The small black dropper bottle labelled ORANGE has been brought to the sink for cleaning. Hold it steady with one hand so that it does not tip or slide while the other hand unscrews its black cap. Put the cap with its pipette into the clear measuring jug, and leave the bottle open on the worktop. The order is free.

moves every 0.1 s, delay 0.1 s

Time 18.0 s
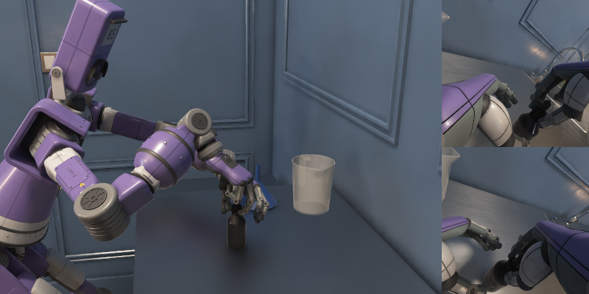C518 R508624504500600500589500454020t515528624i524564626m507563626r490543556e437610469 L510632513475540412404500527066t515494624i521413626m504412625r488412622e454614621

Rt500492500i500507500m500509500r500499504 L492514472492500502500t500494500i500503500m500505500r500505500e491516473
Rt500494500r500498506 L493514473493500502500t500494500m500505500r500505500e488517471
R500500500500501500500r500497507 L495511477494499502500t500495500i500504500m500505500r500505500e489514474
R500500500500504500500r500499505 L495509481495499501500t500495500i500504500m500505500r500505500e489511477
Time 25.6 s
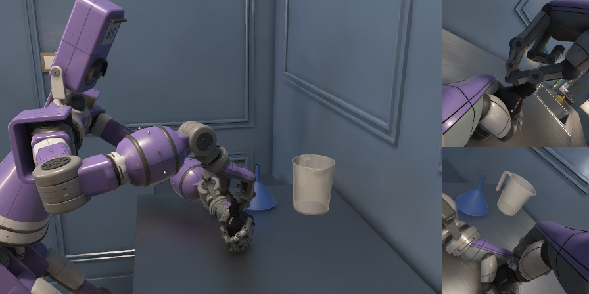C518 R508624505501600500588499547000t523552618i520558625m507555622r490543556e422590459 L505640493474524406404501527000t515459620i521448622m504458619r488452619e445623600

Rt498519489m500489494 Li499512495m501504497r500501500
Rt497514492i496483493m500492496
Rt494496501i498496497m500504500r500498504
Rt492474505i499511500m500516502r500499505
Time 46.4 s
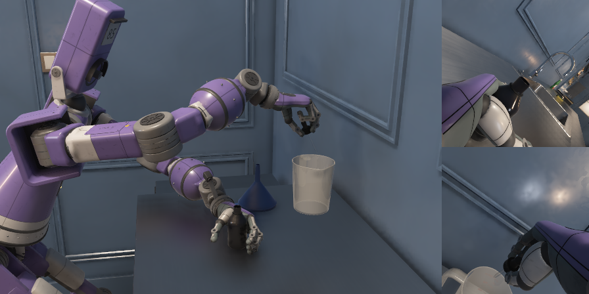C518 R558590559543590507589456515017t515529624i524563626m506558625r490542558e464578500 L505640494474523406404500527070t515496625i521411625m504411625r488410622e446623602

R500500499
hold
hold
hold
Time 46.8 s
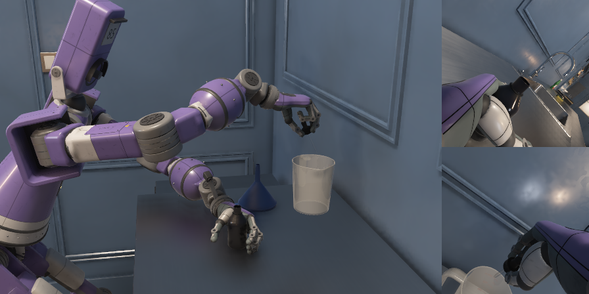C518 R558590558543590507589456515017t515529624i524563626m506558625r490542558e464578500 L505640494474523406404500527070t515496625i521411625m504411625r488410622e446623601

R501506500499500503500 L501498504501500500500
R504514501499500506500 L503495509503500499500
R507522502498500510500 L506492518505500498500
R508528502498500512500 L507489525506500498500
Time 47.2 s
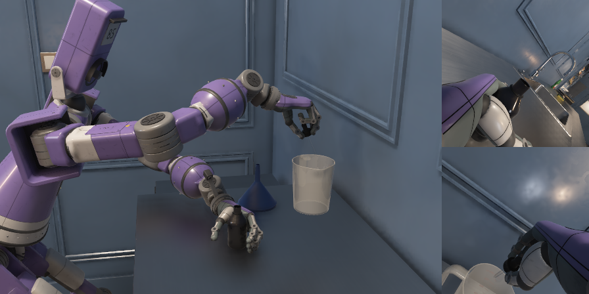C518 R559593558539592506591460515017t515529624i524563626m506558625r490542558e464578502 L506640496474524407404500527070t515496625i521411625m504411625r488410622e447622604

R509532501498500514500t500505498e508502522 L509487533508500498500e519464536
R509535501498500514500 L510484538510500498500
R509535501498500512500 L512480541511500497500
R507538501498500509500t500507499i499495498m500498499 L511477541510501498500e507466535
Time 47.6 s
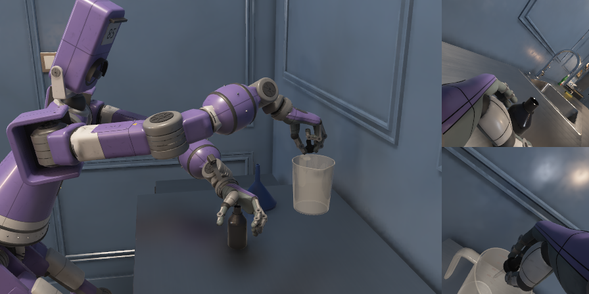C518 R562606559521598504596479516017t515529624i524563626m506558625r490542558e468580511 L509635509475536410404500527070t515496625i521411625m504411625r488410622e455608618

R506535501499500505500t500505499i499496498 L510473537507501498500e503478531
R504532500499500503500 L508471532
R503524501 L506472524
R502521500500500501500t501506499 L505477519
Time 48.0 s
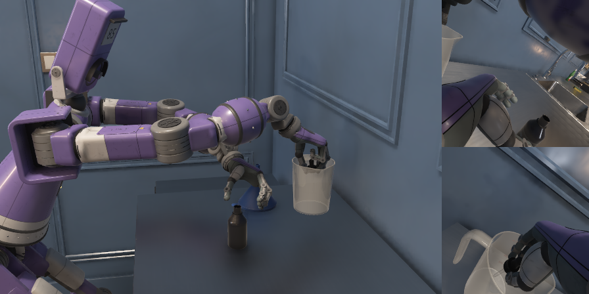C518 R564621559512599502598488516017t514528624i524562625m506558625r490542558e470586517 L514624524476545414404500527070t515496625i521411625m504411625r488410622e456596631

R502514500 L504482514
R502509500 L503487510
L501493505
hold
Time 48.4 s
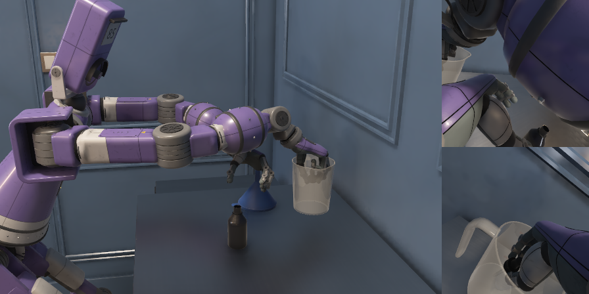C518 R565627559510599502598489516017t514528624i524562625m506558625r490542558e470589518 L515616531476545414404500527070t515496625i521411625m504411625r488410622e456593637

R500500500 L500500500
hold
Rt501504499i500497500m500499500
Rt500501500i500499500
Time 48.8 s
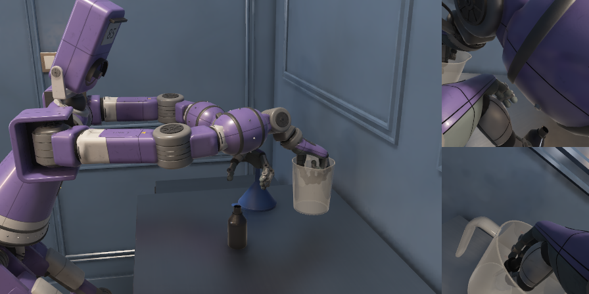C518 R565628559511599502598489516017t514528624i524562625m506558625r490542558e470589518 L515616531476545414404500527070t515496625i521411625m504411625r488410622e456593637

Rt500499500i500501500m500501500
Rt500499500m500501500
Rt500498500i500502500m500502500
Rt500498500i500503500m500503500
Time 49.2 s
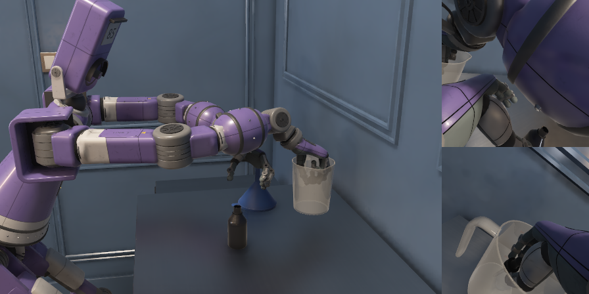C518 R565628559511599502598489516019t514527624i524564625m506559625r490542558e470589518 L516616531476545414404500527070t515496625i521411625m504411625r488410622e456593637

Rt500496500i500505500m500506500r500499501
Rt501498500i500503500m500509500r500499504
Ri500502500r500499505
Rr500499505
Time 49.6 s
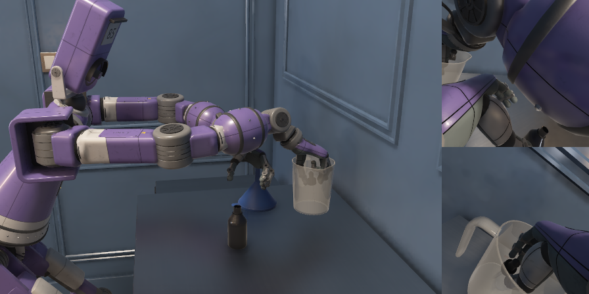C518 R565628559511599502598489516028t514524624i524568625m506565625r490541559e470589518 L516616531476545414404500527070t515496625i521411625m504411625r488410622e456593637

R500499500i500501500r500499504
R499494500
R497488500500500499500r500500502
R496478499500500498500
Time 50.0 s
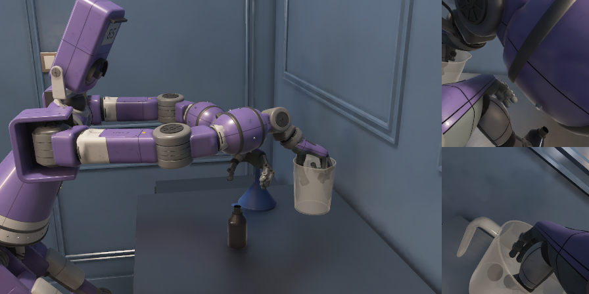C518 R565627559511599502598489516030t515524624i524569625m506569626r490540565e470589518 L516616531476545414404500527070t515496625i521411625m504411625r488410622e456593637

R494469498500501497500
R491458498501501495500e495480484
R487453497501500494500e493477479
R479456490501502494500
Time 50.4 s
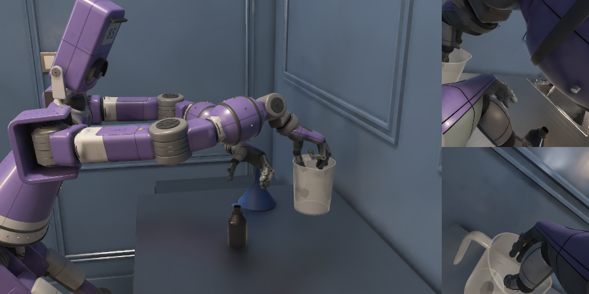C518 R562615559515599502598485516030t515524624i524569625m506569626r490540566e469584514 L516616531476545414404500527070t515496625i521411625m504411625r488410622e456593637

R471468482501505497500
R466481471501509500500
R463497463501512503500
R463506459501514505500
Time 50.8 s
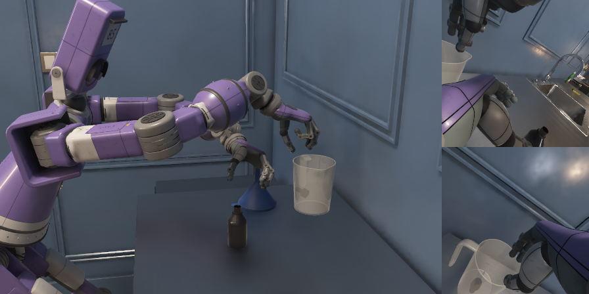C518 R552600552521598502597479509030t515524624i524569625m506569626r490540566e463577499 L515616531476545414404500527070t515496625i521411625m504411625r488410622e456593637

R463508459501514506500e478499465
R463508458501514507500
R463508459501514507500
R463508459501515507500
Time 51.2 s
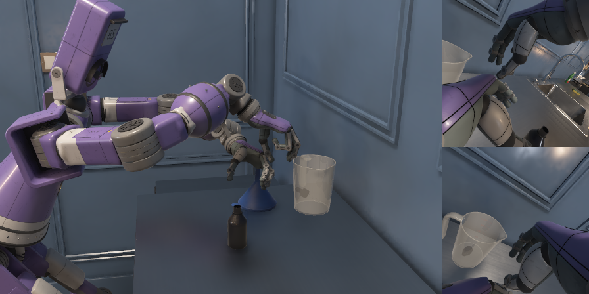C518 R536603535515599500598485489030t515524624i524569625m506569626r490540566e454578484 L515616531476545414404500527070t515496625i521411625m504411625r488410622e456593637

R463508459501514506500
R465508460501513506500
R466507462500513506500
R471506467500512506500
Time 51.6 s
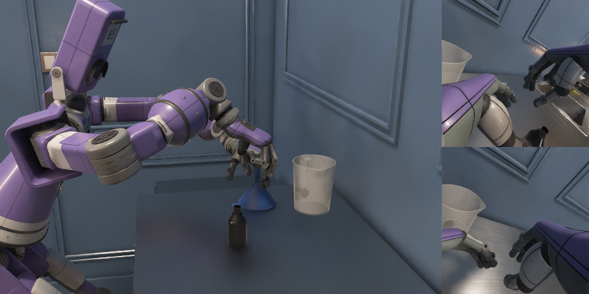C518 R520606518507600500595493469030t515524624i524569625m506569626r490540566e443581472 L516616531476545414404500527070t515496625i521411625m504411625r488410622e456593637

R477505474500509505500
R482504480500507504500e485499490
R487503486500505502500
R493502492
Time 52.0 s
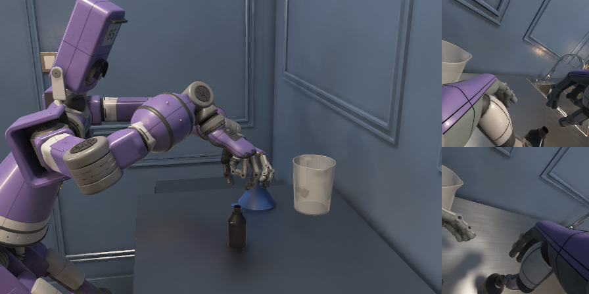C518 R509609506501600500590499456030t515524624i524569625m506569626r490540566e435582466 L516616531476545414404500527070t515496625i521411625m504411625r488410622e456593637

hold
R501500500500500501500
hold
L500500500
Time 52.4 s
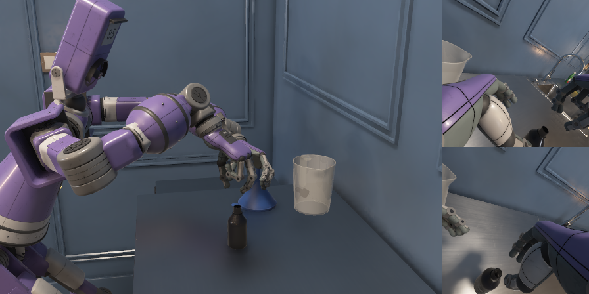C518 R507609504500600500589500454030t515524624i524569625m506569626r490540566e433582465 L516616531476545414404500527070t515496625i521411625m504411625r488410622e456593637

hold
hold
R500505500
R501510501
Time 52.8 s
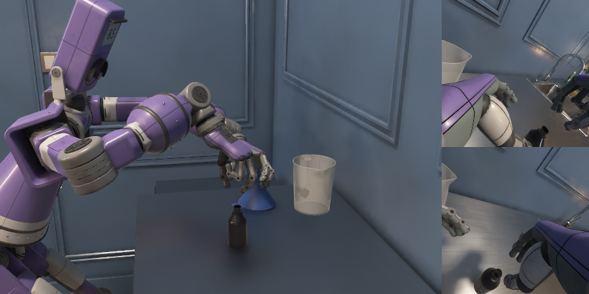C518 R508609504500600500589500454030t515524624i524569625m506569626r490540566e433582465 L516616531476545414404500527070t515496625i521411625m504411625r488410622e456593637

R501516502
R501519502
R501522501
R501522501
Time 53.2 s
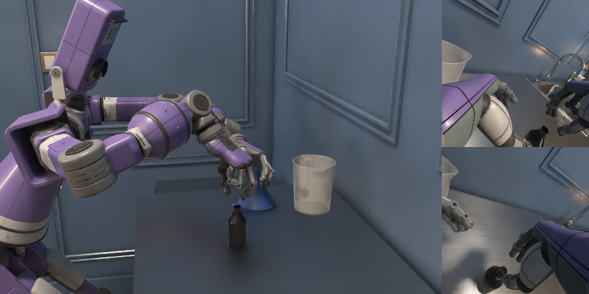C518 R508615505500600500589500454030t515524624i524569625m506569626r490540566e433584464 L516616531476545414404500527070t515496625i521411625m504411625r488410622e456593637

R501520500
R500516500
R500511500
R500508500
